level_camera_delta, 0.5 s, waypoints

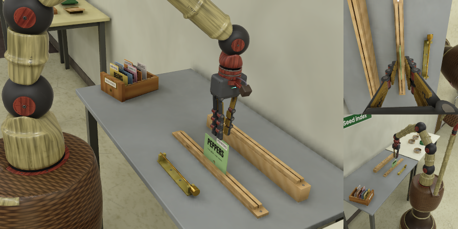R 175 614 1044, -1 100 1, -88 -1 -48, 22. Base. Camera 775, 2 48 88, 100 -4 0

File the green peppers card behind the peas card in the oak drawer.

R498504501 B500500500
